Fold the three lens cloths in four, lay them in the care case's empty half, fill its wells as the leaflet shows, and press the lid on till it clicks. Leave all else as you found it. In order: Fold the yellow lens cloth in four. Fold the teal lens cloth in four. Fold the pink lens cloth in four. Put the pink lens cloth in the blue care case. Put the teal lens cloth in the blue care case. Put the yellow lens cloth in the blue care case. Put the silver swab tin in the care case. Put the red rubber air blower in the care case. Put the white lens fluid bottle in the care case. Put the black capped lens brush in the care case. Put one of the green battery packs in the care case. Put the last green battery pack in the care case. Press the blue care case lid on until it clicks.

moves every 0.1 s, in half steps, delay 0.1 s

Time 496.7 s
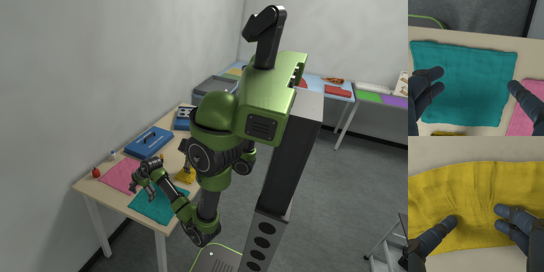C534 R491749523500600500458500409045t500468645i512530646m488531646e562687471 L435723441500600500409499541085t500551646i512450647m488450647e511687374

R502506499t500504500m500496500
Rt500504500i500496500m500496500
R502504499t500504500i500496500m500496500
Rt500504500i500496500m500496500
Rt500504500i500496500m500496500
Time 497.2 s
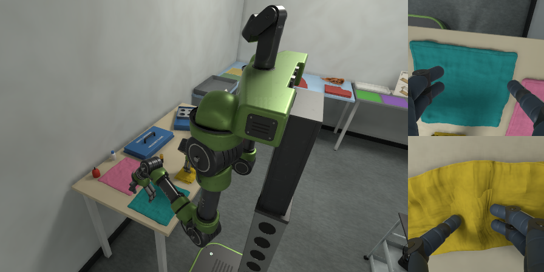C534 R491749523500600500458500409035t500473645i512525646m488526646e562687471 L435723441500600500409499541085t500551646i512450647m488450647e511687374

Rt500504500i500496500m500496500
Rt500504501i500496501m500496501
Rt500504501i500496501
Rt500504500i500496500m500496500
Rt500505500i500494500m500495500
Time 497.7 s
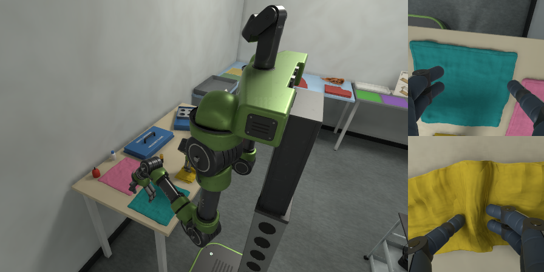C534 R491749523500600500458500409026t500478646i512520647m488521647e562687471 L435723441500600500409499541085t500551646i512450647m488450647e511687374

Rt500505500m500495500
Rt500505500i500495500m500496500
Rt500505500i500495500m500495500
Rt500505500i500495500m500495500
Rt500505500i500495500m500496500
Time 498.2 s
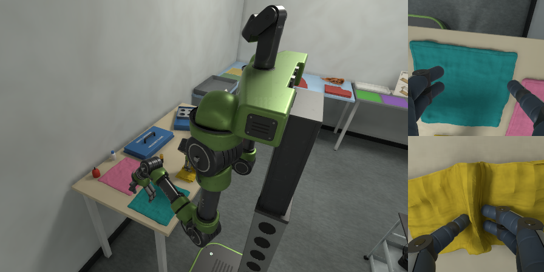C534 R491749523500600500458500409010t500486645i512513647m488514646e562687471 L435723441500600500409499541085t500551646i512450647m488450647e511687374

Rt500505500i500495500m500496500
Rt500505500i500495500m500495500
Rt500505500i500495500
Rt500500499i500494500m500495500
Rt500500499i500493499m500494499
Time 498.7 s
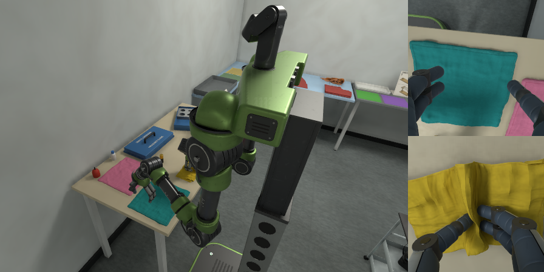C534 R491748523500600500458500409005t500488646i512509648m488510647e562687471 L435723441500600500409499541085t500551646i512450647m488450647e511687374

Ri500497499m500494499
R504504498t500501500i500499499m500494500
Rt500501500m500494500
Rm500496500
Rt500512495i500490496m500491495
Rt500523488i500481491m500483490
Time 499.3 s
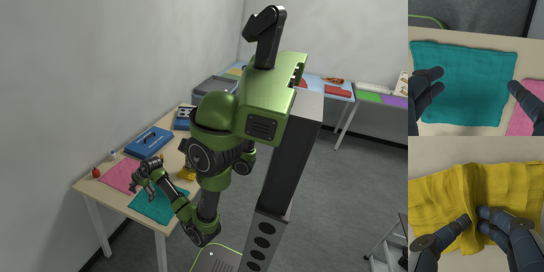C534 R491748523500600500458500409004t500486646i512508647m488507648e562687471 L435723441500600500409499541085t500551646i512450647m488450647e511687374

Rt500530482i500476487m500477486
R502504499t500528483
hold
Rm500479488
hold
R502506499
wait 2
R504504498
